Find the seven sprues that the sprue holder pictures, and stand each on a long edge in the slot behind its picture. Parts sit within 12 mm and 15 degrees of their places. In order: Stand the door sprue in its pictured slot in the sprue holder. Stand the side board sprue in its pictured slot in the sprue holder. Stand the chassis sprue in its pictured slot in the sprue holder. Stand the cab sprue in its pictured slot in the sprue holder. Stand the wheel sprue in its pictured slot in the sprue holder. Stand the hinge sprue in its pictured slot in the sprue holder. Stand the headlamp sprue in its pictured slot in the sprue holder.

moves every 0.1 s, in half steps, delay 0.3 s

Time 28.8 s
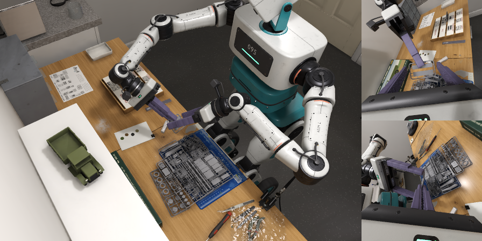C552 R503737429575557467439579498003e488696518 L503737429423562516549542577102e603704361

R485510507501498502500 L518488496502500499500
R480514518503494507500 L530484484509498496503
R477516532506490513500 L537484470520494491500
R472516545506484519500 L533498457531488486500
R467518559509480525500 L527512448542486481500
R463520569513476529500 L524518441550484480500
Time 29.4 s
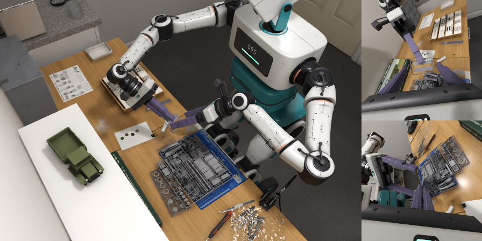C552 R500739431574559469437578497003e488696517 L507735427424562517549539578102e608702359

R459518575515474533500 L524516437552482479500
R457518579516472535500 L526518436552482479500
R454518582516472535500 L524516437552482479500
R454518582516470535500 L524516437552482479500
R453518585516470536500e497466537 L522514437554482478500
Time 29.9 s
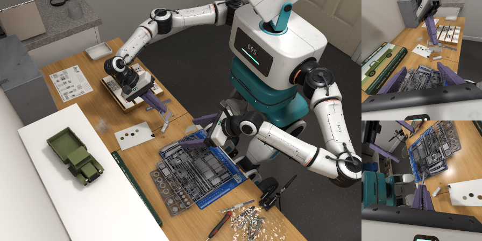C552 R491744448562578489421561490003e487690520 L515737413431565533540496592105e629700358

R452518583516470536500e498466540 L522514437554482478500
R451516581516470535500 L522514437552482479500
R451514581516472535500 L524514437552482479500
R452512579514472535500 L524512437554482478500
R453512576516472535500 L521512436554482478500
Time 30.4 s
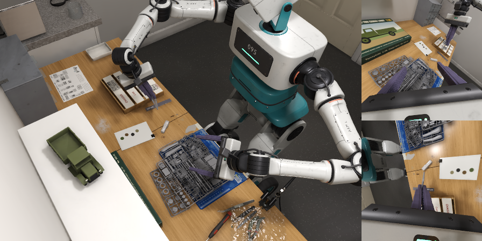C552 R478749471531594515410534473003e486681530 L521741395436557552519445582105e639701359

R455512571515474533500 L520512436551482477500
R460514562512478527500 L518514437549482478500
R467520552511482524500 L516520442545484482500e479514498
R475526538508486518500e503500521 L509534456535488486500
R483530525506490513500 L503544472526490488500
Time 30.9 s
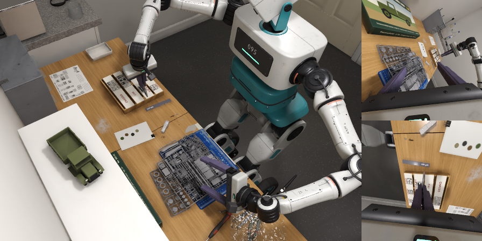C552 R465753492493595531413509452003e486677543 L527744377436540566492411545105e639705360

R491528515 L500542489514494492500
R498524505501498502500 L497530499505498498500
R500512500 L496516502
R500504500 L498506501
hold
